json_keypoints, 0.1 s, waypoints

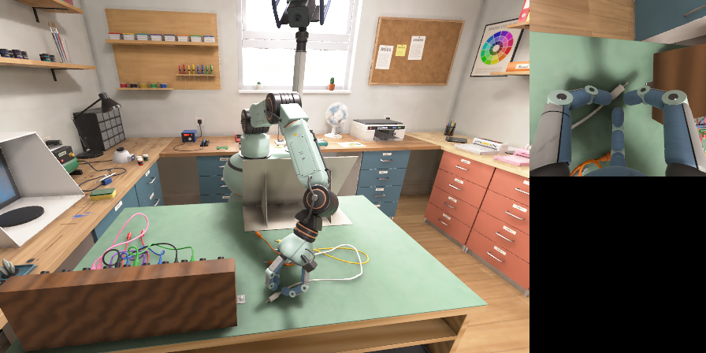R 692 -16 845, 26 -48 -84, -54 -79 28, 20, tips 0 -18 132, 15 9 132, -15 9 132. Base. Camera 1138 -112 1339, -92 13 -38, 13 99 1
{"arm": {"points": [660.7, 41.5, 945.4, 703.2, -0.7, 839.6, 681.8, -31.9, 850.9], "thumb": [0.0, -18.0, 132.4], "index": [15.1, 8.8, 132.5], "middle": [-15.2, 9.1, 132.3]}, "base": [0.0, 0.0, 0.000]}

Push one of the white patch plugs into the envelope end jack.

{"arm": {"points": [661.7, 39.6, 926.3, 705.8, -2.5, 821.1, 684.4, -34.2, 832.4], "thumb": [0.0, -16.9, 131.6], "index": [15.3, 9.1, 132.3], "middle": [-15.3, 9.4, 132.2]}, "base": [0.0, -0.5, 0.000]}
